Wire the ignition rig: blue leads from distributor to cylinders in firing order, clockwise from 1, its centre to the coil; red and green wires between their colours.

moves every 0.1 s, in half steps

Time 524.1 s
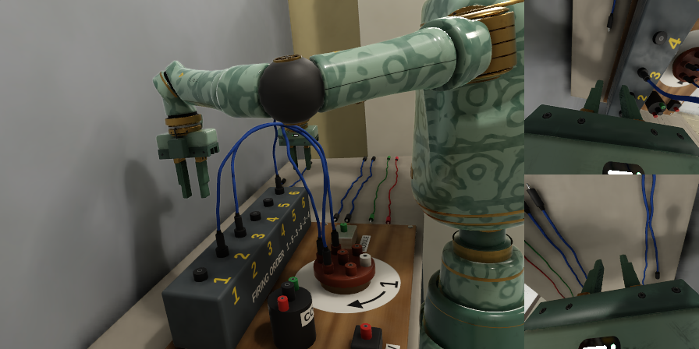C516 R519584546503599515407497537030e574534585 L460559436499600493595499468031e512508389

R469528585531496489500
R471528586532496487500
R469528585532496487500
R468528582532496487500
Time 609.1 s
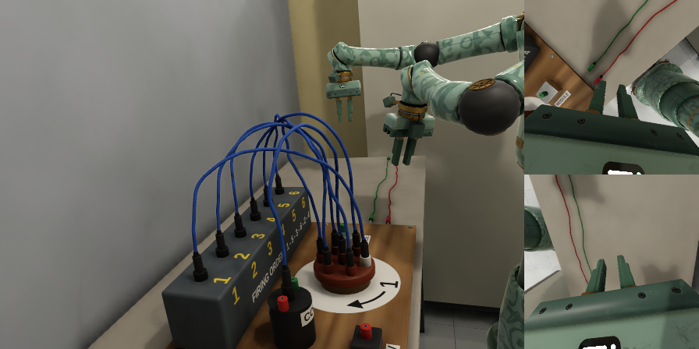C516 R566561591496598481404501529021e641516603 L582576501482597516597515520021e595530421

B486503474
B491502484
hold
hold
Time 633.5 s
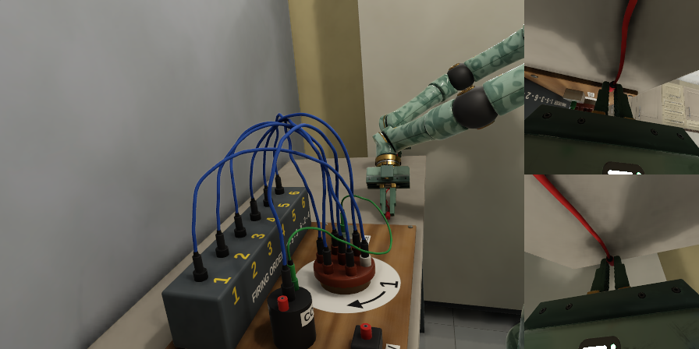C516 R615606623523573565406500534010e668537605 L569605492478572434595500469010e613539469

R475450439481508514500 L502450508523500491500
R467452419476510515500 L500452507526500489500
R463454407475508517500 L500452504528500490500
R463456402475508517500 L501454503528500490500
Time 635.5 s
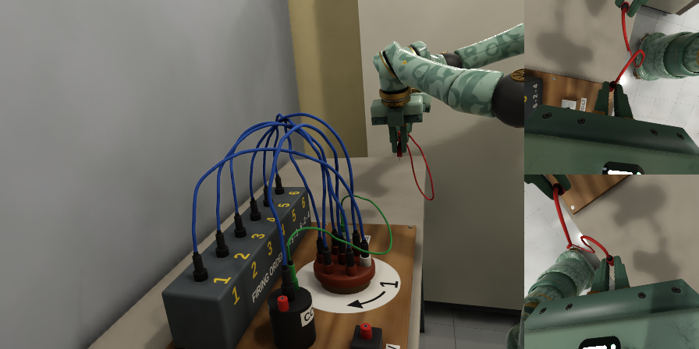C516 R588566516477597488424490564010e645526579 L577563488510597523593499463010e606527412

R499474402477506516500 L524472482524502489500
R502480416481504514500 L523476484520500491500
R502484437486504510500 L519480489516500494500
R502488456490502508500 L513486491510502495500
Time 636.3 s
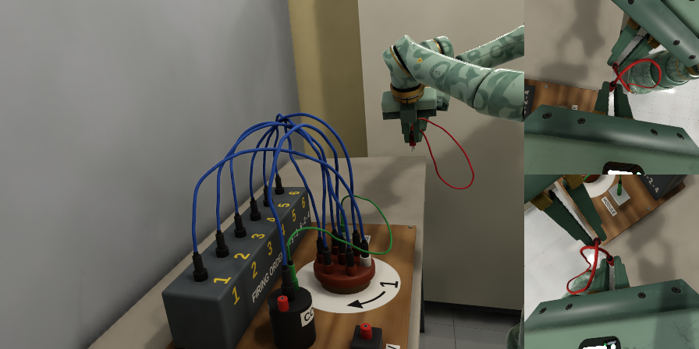C516 R588559492464589472428493569010e643529569 L584557483518589542593499462010e611528402

hold
hold
hold
hold
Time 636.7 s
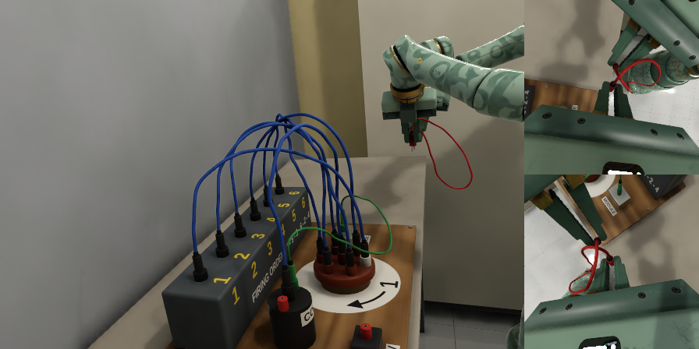C516 R588559492464589472428493569010e643529569 L584557483518589542593499462010e611528402

hold
hold
B501502500
B502508500
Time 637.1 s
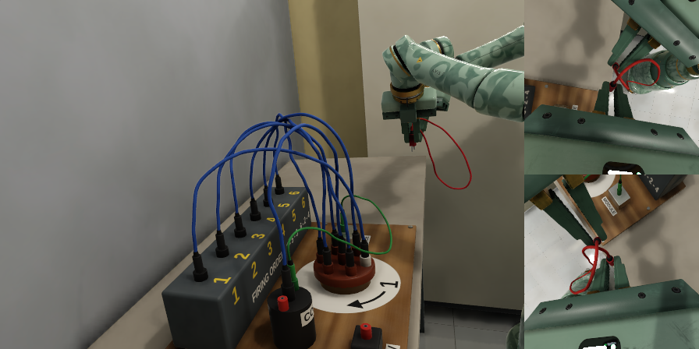C516 R588559492464589472428493569010e643529569 L584556483518589542593499462010e611528401

B503516501
B505524501
B507531501
B509538502
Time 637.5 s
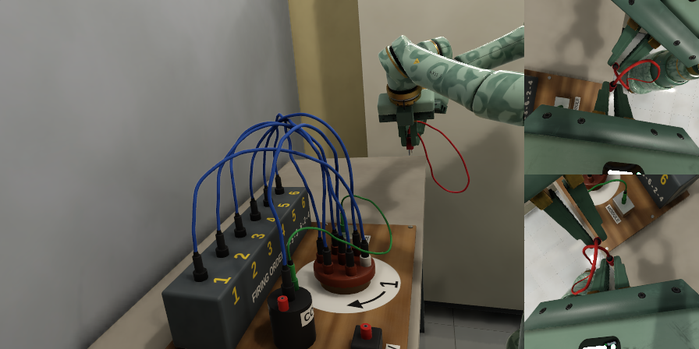C516 R583559483464589471428493569010e637529560 L578556474518589542593499463010e606528392

B510544502
B511549502
B512554502
B512557502
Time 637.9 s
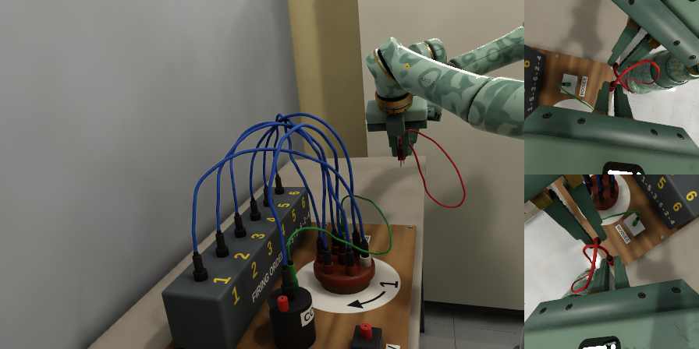C516 R571559463465589471428493569010e625529541 L567557454518589542593499463010e595528373

B513559502
B514561503
B514562503
B513561502
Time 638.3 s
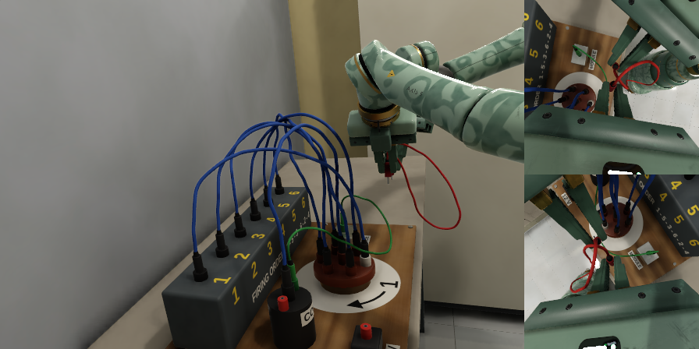C516 R557560439465589471427493568010e611529517 L553557430518589542593499464010e582528349

B513559502
B513556503
B512553503
B510548502
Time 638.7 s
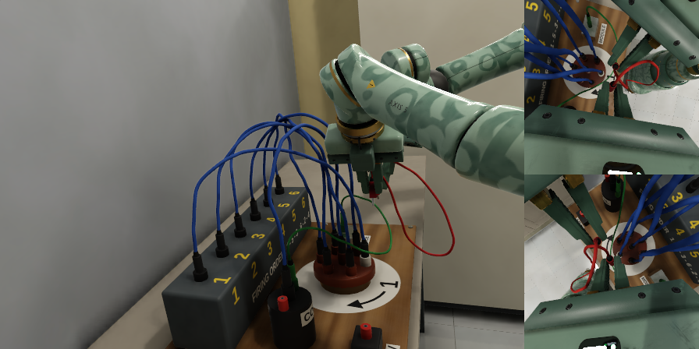C516 R546559418465589471427493568010e597529494 L542557409517589542594499465010e570528326

B509542501
B508536501
B507530501
B505522501
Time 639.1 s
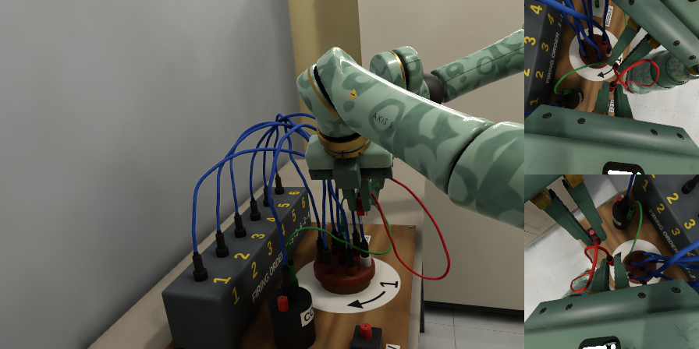C516 R536560400465589471426493567010e589529479 L532557391517589542594499465010e562528311

B503514501
B501507501
hold
hold
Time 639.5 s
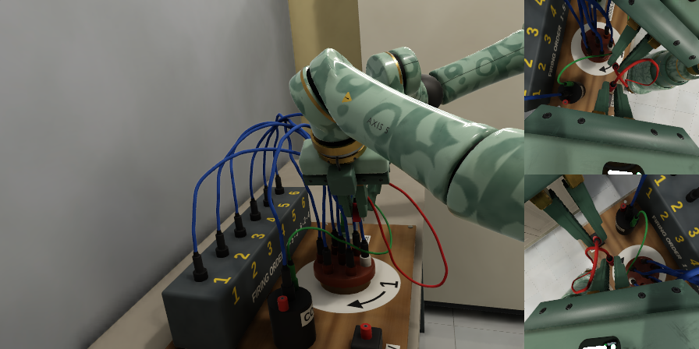C516 R534560396465589471426493567010e587529475 L530557387517589542594499465010e560528307

hold
hold
hold
hold
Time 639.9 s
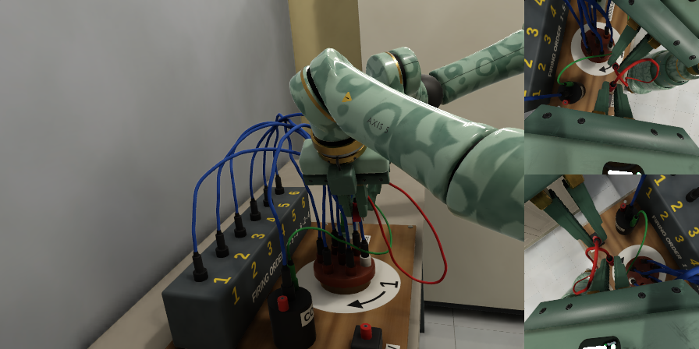C516 R534560396465589471426493567010e587529476 L530557387517589542594499465010e560528307

hold
hold
hold
hold
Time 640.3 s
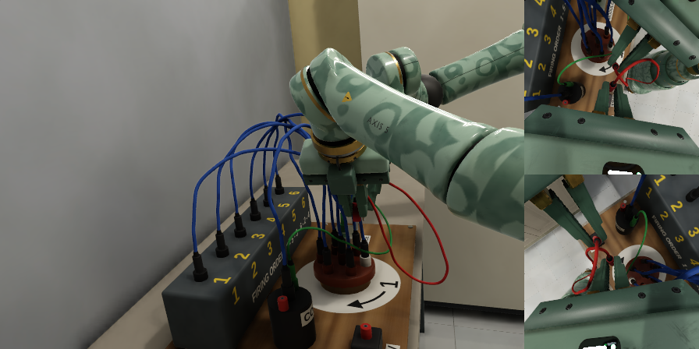C516 R534560396465589471426493567010e587529476 L530557387517589542594499465010e560528307

hold
hold
R497508491496502502500 L489506495504500498500
R491520477491502506500 L476516489509500497500
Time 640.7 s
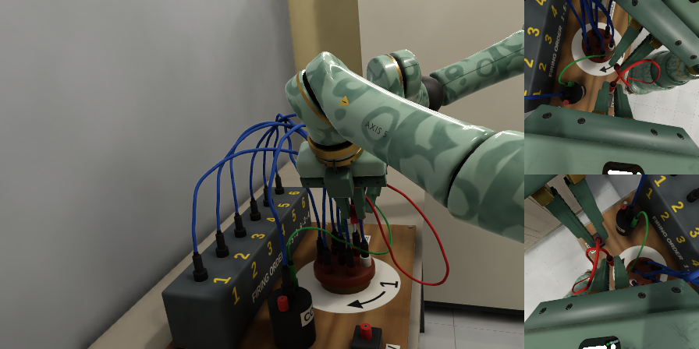C516 R534561395464588469427494568010e587530475 L529558387518588544594498465010e560528307

R488530464487504509500 L462524485515500495500
R486538455484506511500 L450530485518500495500
R485546450481506514500 L437534483520500494500
R485554445479506515500 L428536482520500494500
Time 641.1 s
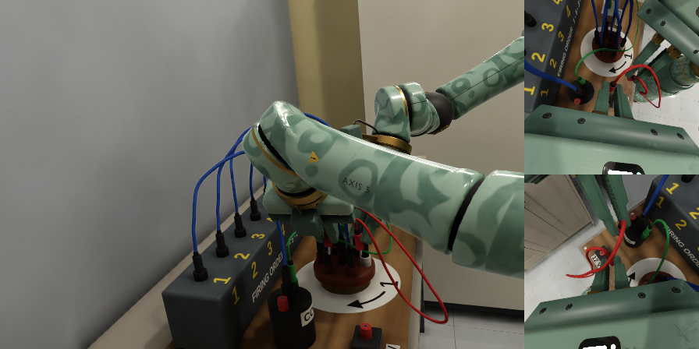C516 R530570385456580460430497571010e590539470 L516565383523580556593499464010e561533309

R487554446481506514500 L427534484518500495500
R491550451482506512500 L429530488515500495500
R497542460487504509500 L439524491511500498500
R499532468491502506500 L453518496507500500500
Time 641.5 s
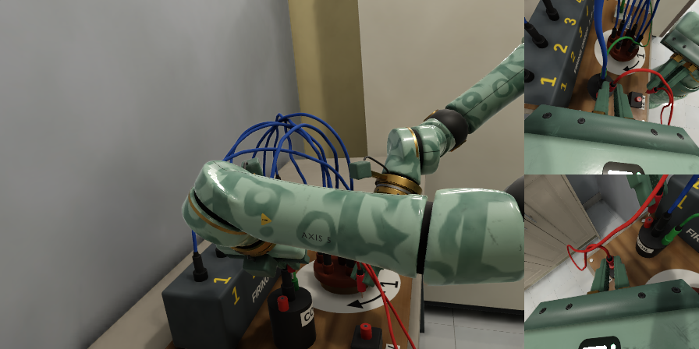C516 R528580375449572454433500574010e595548464 L502571380526572564593499463010e557535320

R500522481 L468510498504500500500
R502514489 L479506499
R502506494499500502500
hold
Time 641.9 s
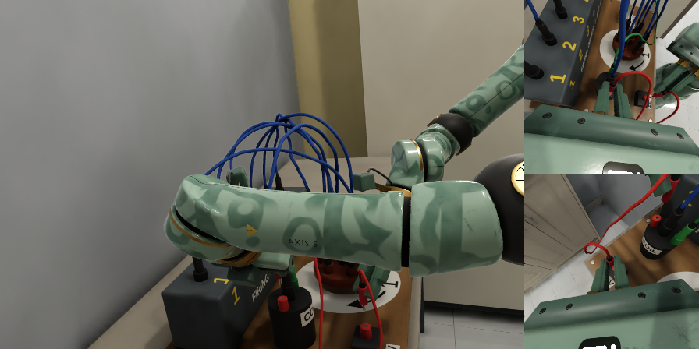C516 R528583373447571453433500574010e596550461 L498572380526571565593500463010e554533326

hold
hold
hold
hold
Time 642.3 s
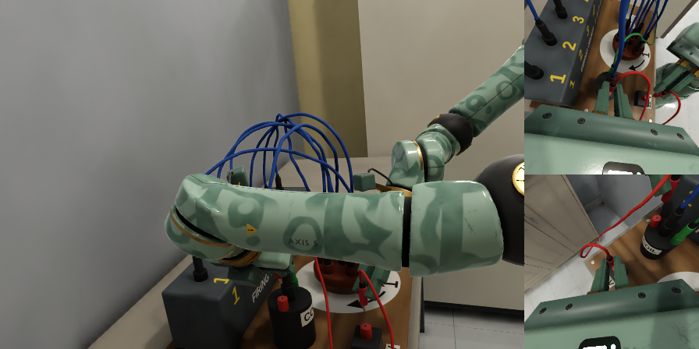C516 R528583373447571453433500574010e596550461 L498572380526571565593500463010e554533325

hold
L500498500
hold
hold
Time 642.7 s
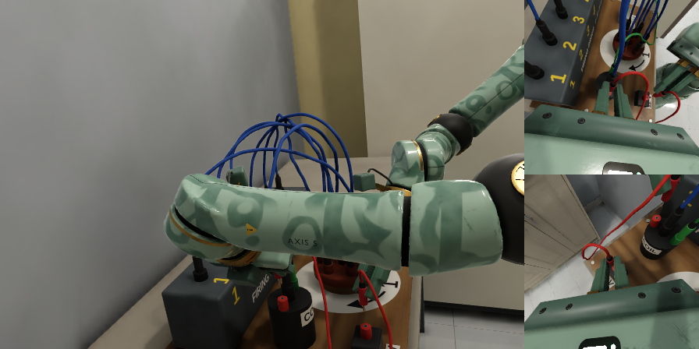C516 R528583373447571453433500574010e596550461 L498572380526571565593500463010e554533326

hold
hold
hold
hold
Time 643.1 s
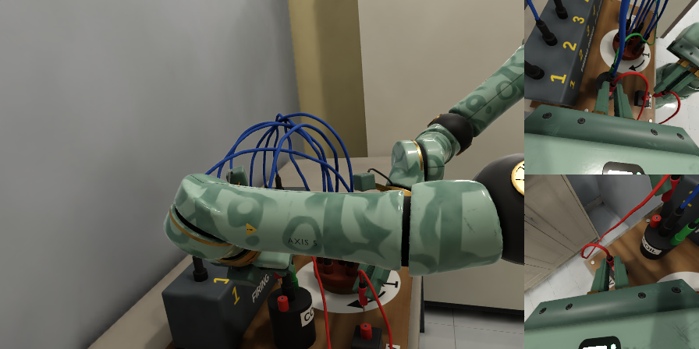C516 R528583373447571453433500574010e596550461 L498572380526571565593500463010e554533326

hold
hold
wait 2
R502506501 L502506501
R502514501 L502514501
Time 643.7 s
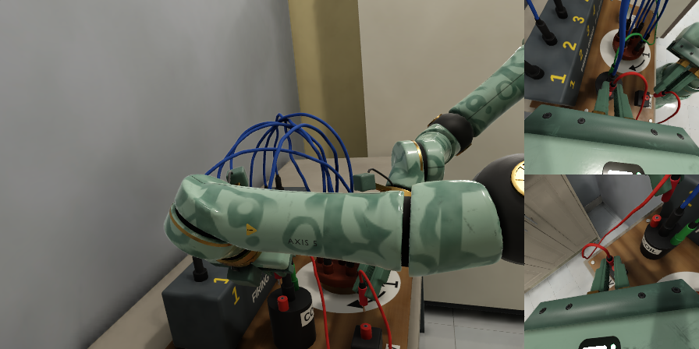C516 R528584373447571453433500574010e596550461 L498573380526571565593500463010e554533326

R502518501 L502518501
R500518500498500499500 L502518501
R500516500 L500514500
R503512499 L500508500
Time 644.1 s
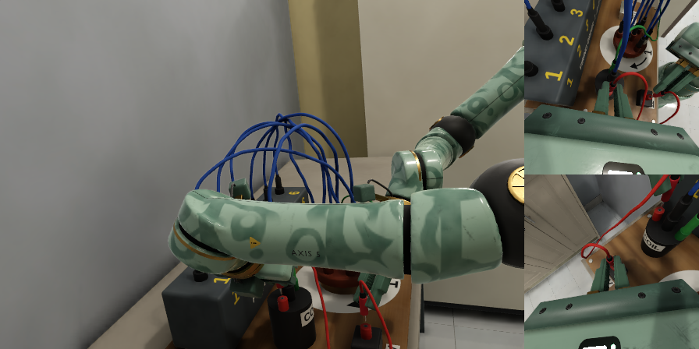C516 R528588373448571452433500574010e597552461 L498576380526571565593500463010e554534327

R503510499 L501506498
R502512501 L503510499
R500516500 L502516501
R500518500 L500520500
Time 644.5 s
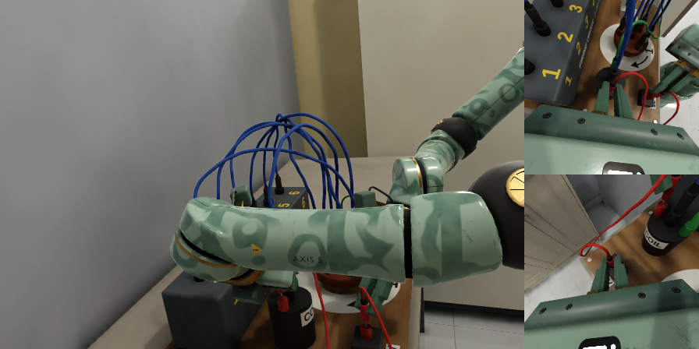C516 R528591373447570452433500574010e598553460 L498579380526571565593500463010e554535328

R502522501 L500522500
R502530501 L500524500
R502532501 L500528500498500499500
R502538501 L500532500
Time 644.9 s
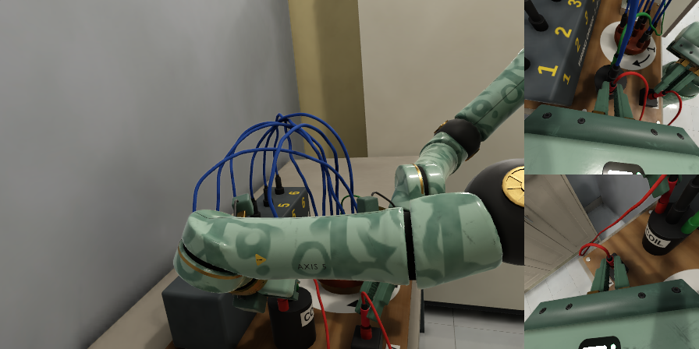C516 R528593373446569451433500574010e599554460 L499582380526570566593500463010e554535330

R500532500 L500530500
hold
hold
R500522500 L500520500
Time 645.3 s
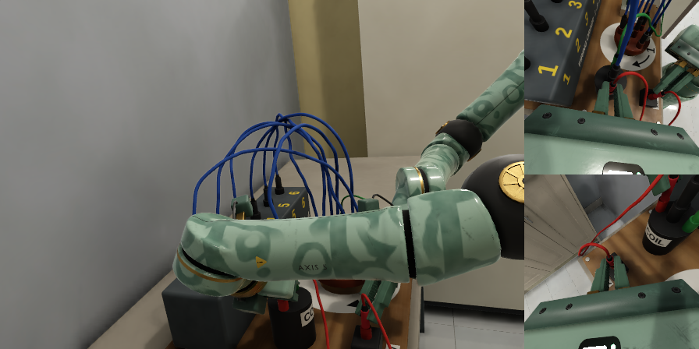C516 R528593373445568451433500574010e599554460 L498582380526569567593500463010e554535331

R500512500 L500512500
R500504500 L500504500
R502498501 L500496500
R502496501
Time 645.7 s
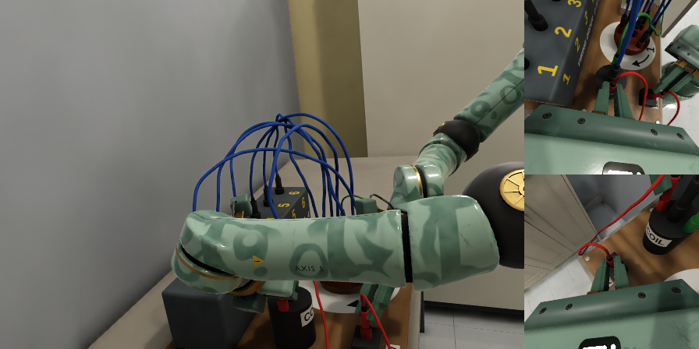C516 R528593373447570452433500574010e599554460 L498582380527570566593499463010e554536329

hold
hold
R502498501500500500510 L501498498499500502510
R502498501500500500505 L501498498500500500505
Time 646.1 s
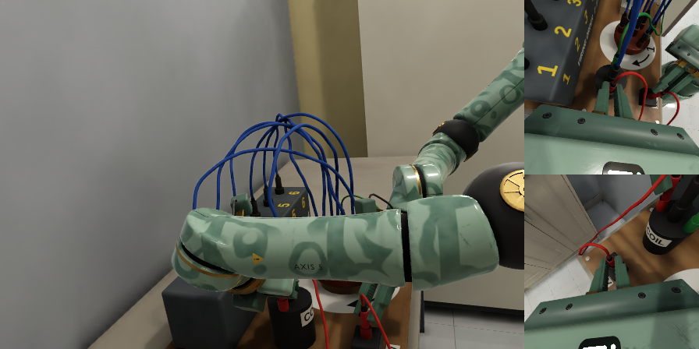C516 R528593373447570452433500574020e599554460 L498582380527571565593499463012e554536329

R507494504 L499494494500500500500
R511486509 L496488488
R518478516e500498526 L492476478
R526468522e502498534 L490466472
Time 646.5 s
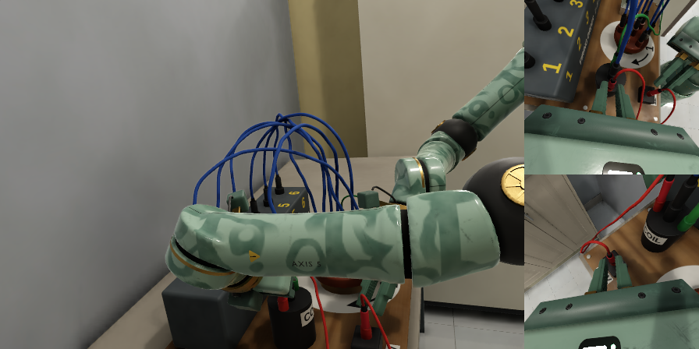C516 R530590375447570452433500574015e599554463 L497579377526571565593499463015e554534328

R531458525e502500537 L488456466
R535450527e502498537 L488448464
R543442533e503496543 L486436455
R552434538 L489428447
